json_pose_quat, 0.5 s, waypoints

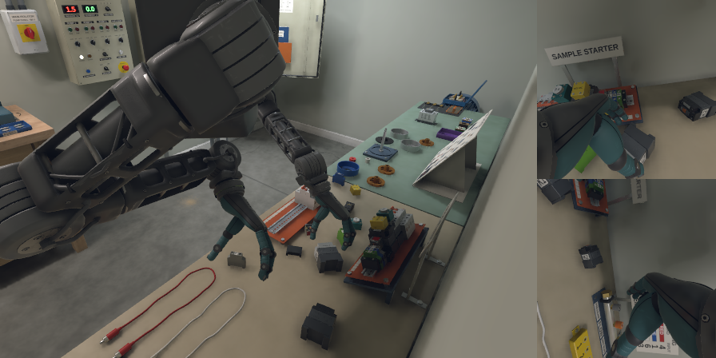R 34 -193 213, -34 -61 -72, 89 -45 -4, 96, tips 15 -12 123, 21 106 124, 4 106 125, -13 107 122. L 293 4 80, -21 -35 -91, -86 52 0, 78, tips 15 0 124, 21 -93 126, 4 -93 126, -13 -94 121. Base. Camera 40 -648 687, 10 85 -51, 99 -10 2
{"right": {"position": [0.034, -0.193, 0.213], "rotation": [0.181, 0.783, 0.494, -0.331], "gripper": 0.096, "thumb": [0.015, -0.012, 0.123], "index": [0.021, 0.106, 0.124], "middle": [0.004, 0.106, 0.125], "ring": [-0.013, 0.107, 0.122]}, "left": {"position": [0.293, 0.004, 0.080], "rotation": [0.183, 0.481, -0.851, 0.103], "gripper": 0.078, "thumb": [0.015, 0.000, 0.124], "index": [0.021, -0.093, 0.126], "middle": [0.004, -0.093, 0.126], "ring": [-0.013, -0.094, 0.121]}, "base": [0.000, 0.000, 0.000]}

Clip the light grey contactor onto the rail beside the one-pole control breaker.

{"left": {"position": [0.291, 0.003, 0.075], "rotation": [0.209, 0.674, -0.677, 0.209], "thumb": [0.015, 0.000, 0.125]}}
